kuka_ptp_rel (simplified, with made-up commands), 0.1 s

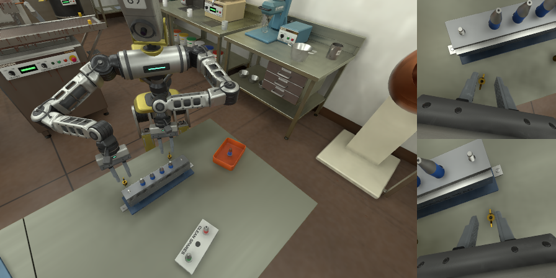R joints 51 57 -55 115 -120 83 36, 461 -236 56, 33 9 -94, 24 -97 0, 34. L joints 84 10 -93 108 -117 89 90, 395 -41 74, 34 -4 -94, -14 -99 0, 34. Torso joints 410. Base. Camera 969 -89 741, -63 27 -73, 35 94 4

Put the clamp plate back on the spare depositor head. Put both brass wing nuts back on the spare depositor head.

R: PTP_REL {A1 -0.16, A2 0.29, A3 0.05, A4 0.05, A5 0.07, A6 -0.21, A7 -0.15}
L: PTP_REL {A1 -0.58, A2 0.07, A3 -0.48, A4 0.40, A5 -0.73, A6 0.19, A7 1.73}
